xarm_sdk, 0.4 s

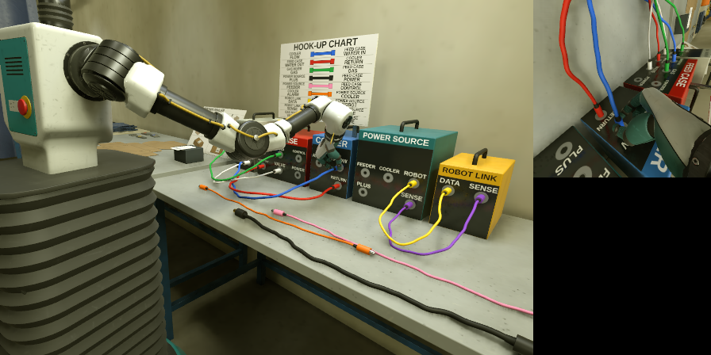R 650 -474 121, 60 -33 -72, 11 93 -34, 3, tips 18 36 124, 16 64 127, 7 45 63, -10 43 56, -22 42 50. Base. Camera -379 -811 377, 82 50 -28, 53 -85 3
arm.set_servo_cartesian([650.2, -473.5, 121.0, -154.9, 36.9, -170.9])
arm.set_gripper_position(29)
arm.move_thumb(18.1, 36.1, 123.9)
arm.move_index(15.7, 63.6, 126.7)
arm.move_middle(6.7, 45.3, 63.0)
arm.move_ring(-9.9, 43.2, 55.9)
arm.move_little(-22.1, 41.8, 50.2)
base.move(0.0, 0.0, 0.0)

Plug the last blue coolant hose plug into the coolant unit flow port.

arm.set_servo_cartesian([647.0, -470.5, 121.4, -155.0, 37.0, -171.2])
arm.set_gripper_position(113)
arm.move_thumb(15.9, 27.3, 123.9)
arm.move_index(14.9, 67.0, 125.4)
arm.move_middle(6.7, 45.2, 69.4)
arm.move_ring(-9.9, 41.9, 61.3)
arm.move_little(-21.1, 39.5, 56.5)
base.move(0.3, -0.2, 0.0)
